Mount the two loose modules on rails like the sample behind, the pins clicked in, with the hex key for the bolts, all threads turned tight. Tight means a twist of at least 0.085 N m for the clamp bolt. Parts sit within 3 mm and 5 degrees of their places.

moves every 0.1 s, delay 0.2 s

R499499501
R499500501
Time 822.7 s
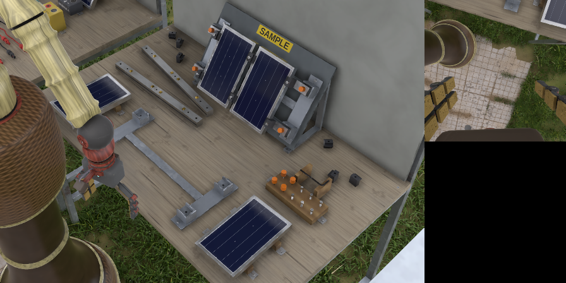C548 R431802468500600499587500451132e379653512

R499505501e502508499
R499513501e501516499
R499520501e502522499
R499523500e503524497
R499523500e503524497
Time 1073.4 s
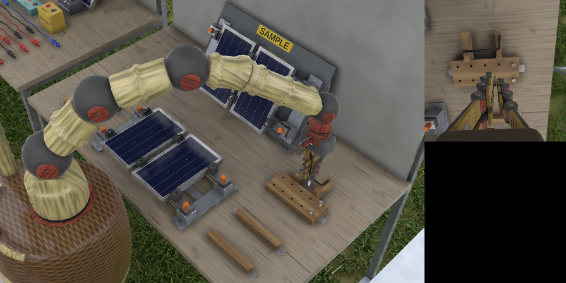C548 R571831524501600501565500424006e480716505

R434497513500505501500
R436497513500505501500
R436498513500505501500
R435498513500505502500
R435497512500505502500
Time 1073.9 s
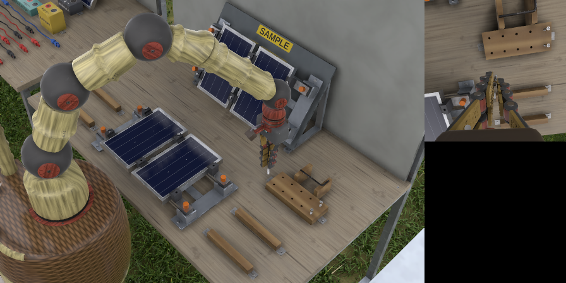C548 R538827531501600500559499419006e459696507

R435497513500505501500
R435497513500505501500
R435498513500505501500
R436498513500505501500
R436498513501505501500
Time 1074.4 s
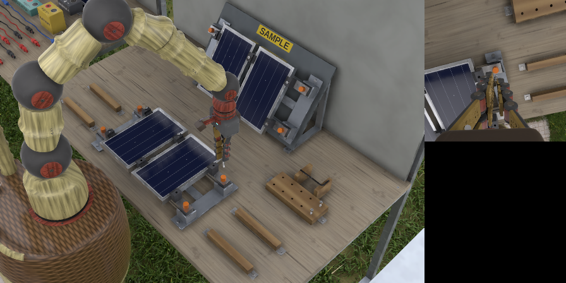C548 R507827537501600500552499414006e438684508

R436497512501505501500
R436497512500505502500
R436497512500505502500
R437498512501505501500
R438498512501505501500
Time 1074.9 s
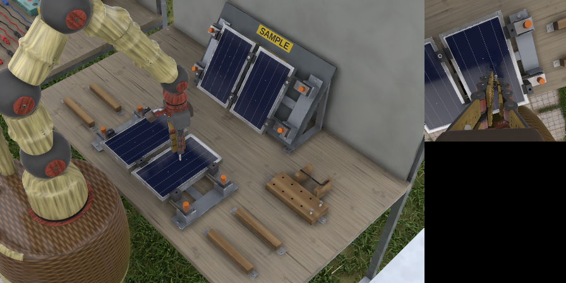C548 R469826544501600499542499409006e417676506

R442499511501504502500
R459507507500503502500
R478513503
R492510502
hold
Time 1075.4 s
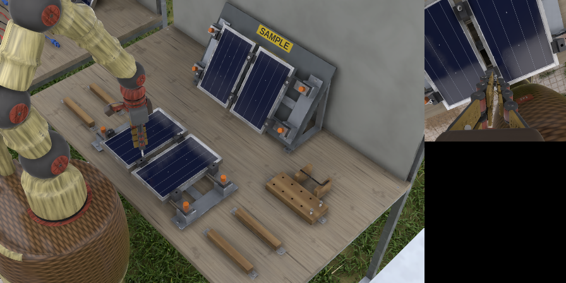C548 R440829550501600499536499407006e403674503

hold
R499498498
hold
hold
R501501499502500500500
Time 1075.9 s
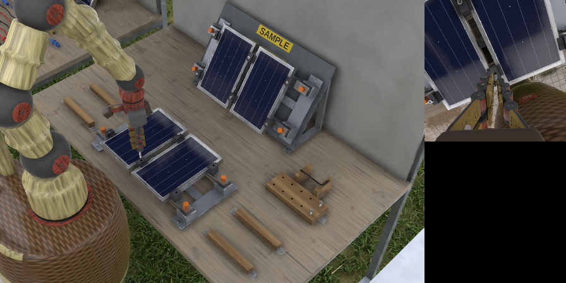C548 R439830550500600500535500407006e404674505

R501503498504500500500
R501504497504500500500
R500504497503500500500
R500504498502500500500
R500505499e507502506
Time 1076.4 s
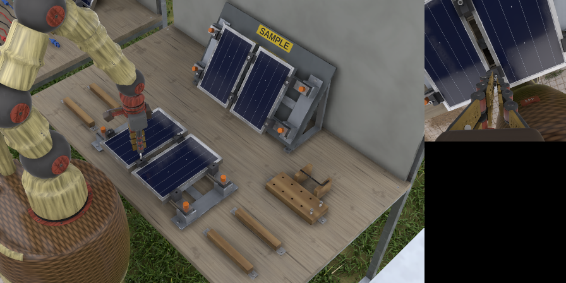C548 R440832550500600504536504407006e404675505

R499505499e508502507
R500505498
R500502498
hold
hold
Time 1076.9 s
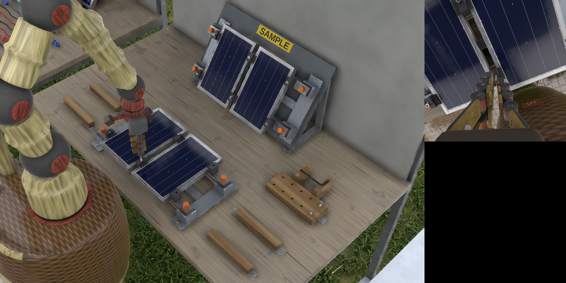C548 R440836550500600505536505407006e407676507

hold
R500505499
R500512499
R500514499
R500512499
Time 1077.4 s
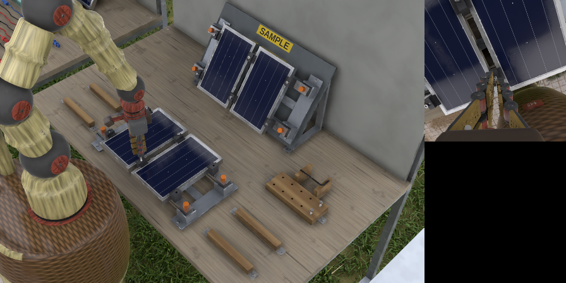C548 R440838550500600505536505407006e407676508

R500508499
R499505499
R499504499
R500504499
hold
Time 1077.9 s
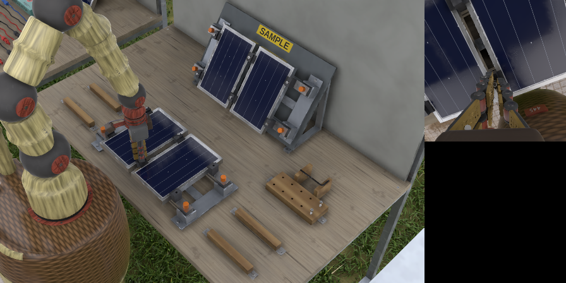C548 R440843550500600505536505407006e411680513

hold
R500500499500500500516
hold
hold
hold
R500500498
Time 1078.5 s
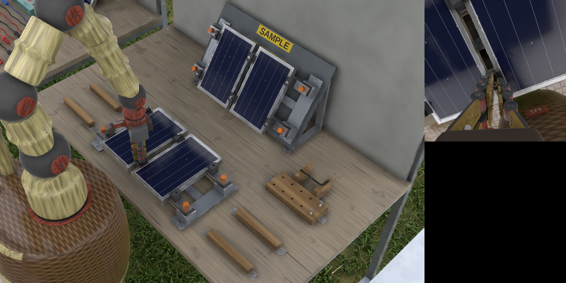C548 R440844550500600505536505407006e412680514

hold
hold
hold
R501493498
R503481498
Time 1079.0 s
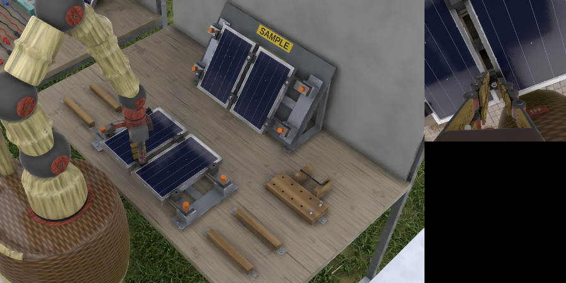C548 R440844550500600505536505407021e412680514

R515474495500499500500
R534477487500498500500
R551486483500496500500
R559495481499495500500
R561499481499495500500
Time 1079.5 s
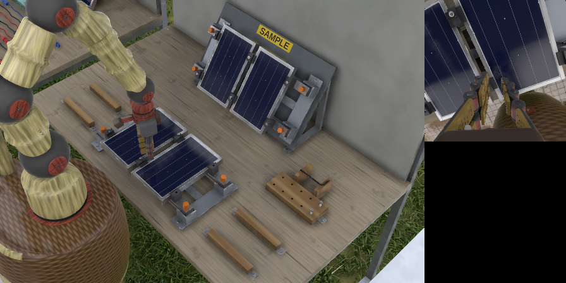C548 R450835547500600506538506408022e410677507

R561500480499496500500
R560499479498496499500
R560499479498495498500
R560499480499495498500
R560500480499495499500
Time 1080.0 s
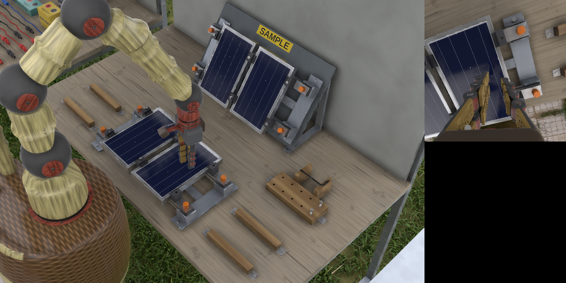C548 R483835537498600504546505411022e427681507

R560500480499495499500
R561500480499495498500
R560500480499495498500
R560500481499495498500
R560500481499496499500
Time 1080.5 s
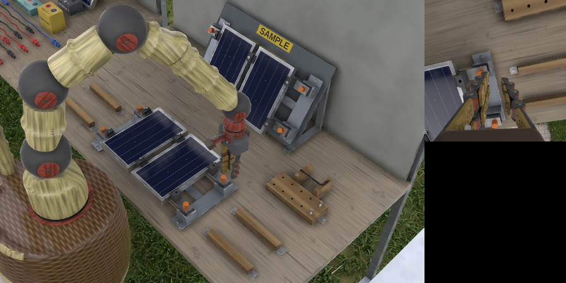C548 R512835528498600503553504415022e446689504

R560499481499496499500
R560500481499495498500
R559500481499495498500
R558500481499495498500
R557502482499495498500
